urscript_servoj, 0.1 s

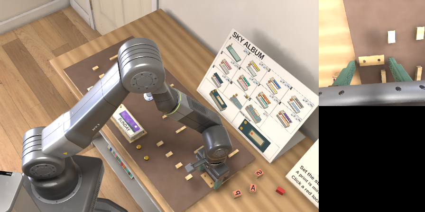R joints 71 51 87 0 42 -24, 165 -499 40, 1 0 -100, 73 68 0, 72. Torso joints 473. Base. Camera -429 -420 1208, 59 9 -80, 15 -99 0
servoj([1.2359, 0.8815, 1.5243, 0.0071, 0.7333, -0.4199])
rq_move(88)
set_torso([0.473])
set_base([0.000, 0.000, 0.0000])

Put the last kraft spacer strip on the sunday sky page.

servoj([1.2360, 0.8995, 1.5268, 0.0072, 0.7110, -0.4201])
